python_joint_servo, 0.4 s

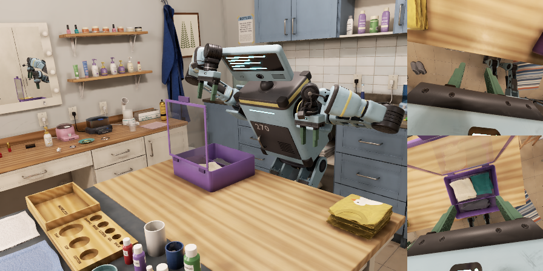R joints 154 19 -81 87 -72 107 -108, 477 -64 384, 26 -2 -97, 0 -100 2, 90. L joints 138 89 -77 140 115 -110 55, 288 366 202, 1 1 -100, 0 -100 -1, 45. Torso joints 367. Base. Camera 1379 1113 619, -57 -77 -27, -79 61 -7
right.servo_j([2.696, 0.324, -1.408, 1.519, -1.257, 1.870, -1.880])
right.gripper.move(0.090)
left.servo_j([2.416, 1.550, -1.341, 2.445, 2.004, -1.913, 0.965])
left.gripper.move(0.045)
torso.move(0.367)
base.move(0.000, 0.000, 0.000)

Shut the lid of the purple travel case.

right.servo_j([2.784, 0.196, -1.408, 1.228, -1.308, 1.900, -2.035])
right.gripper.move(0.102)
left.servo_j([2.418, 1.548, -1.339, 2.444, 2.007, -1.915, 0.968])
